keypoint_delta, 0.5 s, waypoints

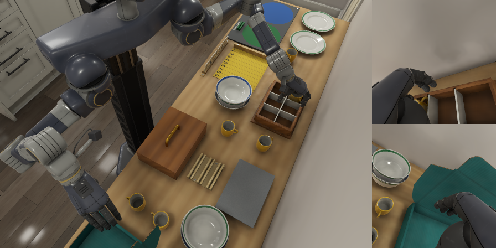R -226 749 217, 0 100 0, 70 0 -72, 96, tips 15 -12 123, 21 106 124, 4 106 125, -13 107 122, -28 104 102. L 448 912 696, 0 100 0, -99 0 15, 83, tips 15 2 124, 24 -96 125, 6 -96 125, -10 -41 62, -22 -40 57. Base. Camera 1877, 0 84 54, 100 0 0

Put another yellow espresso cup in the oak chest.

R500500500 L410500380530500558470500442t500500500i500500500m500500500r500500503l501500502 B500500500
